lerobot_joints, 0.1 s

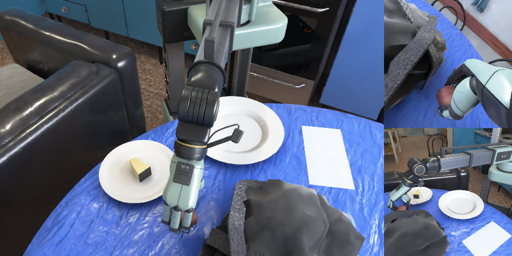R joints 27 94 155 168 -5 -57 8, 789 -383 70, 0 0 -100, 82 -57 0, 40, tips 15 20 124, 21 75 125, 4 76 125, -13 71 122. Torso joints 483. Camera 1120 -474 677, -67 20 -71, 29 96 0
{"j1.pos": 27.5, "j2.pos": 93.8, "j3.pos": 154.7, "j4.pos": 167.6, "j5.pos": -5.1, "j6.pos": -57.1, "j7.pos": 8.4, "grip.pos": 42, "thumb_x.pos": 14.8, "thumb_y.pos": 20.5, "thumb_z.pos": 124.0, "index_x.pos": 20.9, "index_y.pos": 75.5, "index_z.pos": 125.0, "middle_x.pos": 3.7, "middle_y.pos": 75.8, "middle_z.pos": 125.0, "ring_x.pos": -12.7, "ring_y.pos": 70.8, "ring_z.pos": 121.9, "t1.pos": 482.9}

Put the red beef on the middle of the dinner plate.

{"j1.pos": 27.4, "j2.pos": 93.9, "j3.pos": 154.9, "j4.pos": 167.8, "j5.pos": -5.1, "j6.pos": -57.4, "j7.pos": 8.4, "grip.pos": 27, "thumb_x.pos": 16.0, "thumb_y.pos": 35.8, "thumb_z.pos": 120.8, "index_x.pos": 20.3, "index_y.pos": 66.0, "index_z.pos": 123.3, "middle_x.pos": 4.0, "middle_y.pos": 71.1, "middle_z.pos": 123.9, "ring_x.pos": -12.7, "ring_y.pos": 71.6, "ring_z.pos": 122.0, "t1.pos": 482.8}
